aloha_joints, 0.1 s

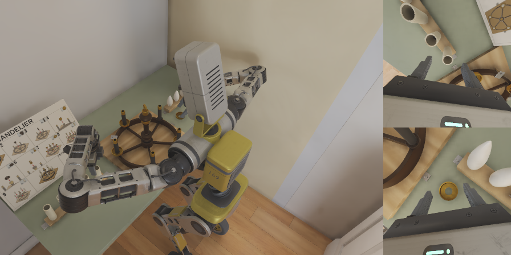R joints 98 87 -118 124 -94 45 -15, 376 -284 50, 31 37 -88, 77 -64 0, 76. L joints 119 64 -123 115 -82 79 87, 393 290 126, 0 0 -100, 64 -77 0, 71. Torso joints 332. Base. Camera -284 627 1147, 36 -57 -74, -79 -61 8
[2.071, 1.115, -2.141, 2.005, -1.427, 1.381, 1.513, 0.65, 1.705, 1.511, -2.060, 2.164, -1.641, 0.782, -0.260, 0.69, 0.332, 0.000, 0.000, 0.000]

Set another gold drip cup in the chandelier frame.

[2.071, 1.114, -2.141, 2.004, -1.427, 1.381, 1.513, 0.65, 1.690, 1.504, -2.067, 2.157, -1.652, 0.763, -0.258, 0.69, 0.332, 0.000, 0.000, 0.000]
